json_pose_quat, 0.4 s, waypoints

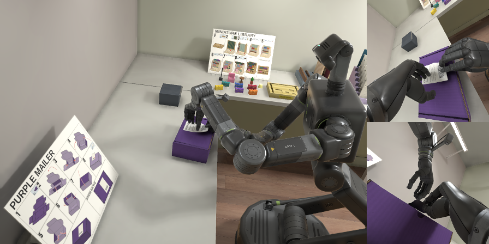R 525 39 883, 94 -11 -31, 31 0 95, 0, tips 15 39 124, 21 50 126, 4 52 124, -12 46 121, -28 49 109. L 574 78 906, -4 9 -100, -33 94 10, 42, tips 15 -18 124, 21 -75 126, 4 -76 125, -12 -76 122, -27 -78 109. Base. Camera 463 1190 1658, 13 -82 -56, -97 -21 9
{"right": {"position": [0.525, 0.039, 0.883], "rotation": [0.447, 0.594, 0.549, 0.382], "gripper": 0.000, "thumb": [0.015, 0.039, 0.124], "index": [0.021, 0.050, 0.126], "middle": [0.004, 0.052, 0.124], "ring": [-0.012, 0.046, 0.121], "little": [-0.028, 0.049, 0.109]}, "left": {"position": [0.574, 0.078, 0.906], "rotation": [0.009, 0.166, -0.985, -0.049], "gripper": 0.042, "thumb": [0.015, -0.018, 0.124], "index": [0.021, -0.075, 0.126], "middle": [0.004, -0.076, 0.125], "ring": [-0.012, -0.076, 0.122], "little": [-0.027, -0.078, 0.109]}, "base": [0.000, 0.000, 0.000]}

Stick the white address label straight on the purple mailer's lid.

{"right": {"position": [0.527, 0.040, 0.880], "rotation": [0.418, 0.613, 0.570, 0.352], "thumb": [0.015, 0.046, 0.122], "index": [0.021, 0.046, 0.125], "middle": [0.004, 0.049, 0.123], "ring": [-0.012, 0.047, 0.121], "little": [-0.028, 0.050, 0.109]}, "left": {"position": [0.572, 0.064, 0.880], "rotation": [0.009, 0.160, -0.986, -0.053], "gripper": 0.043}}
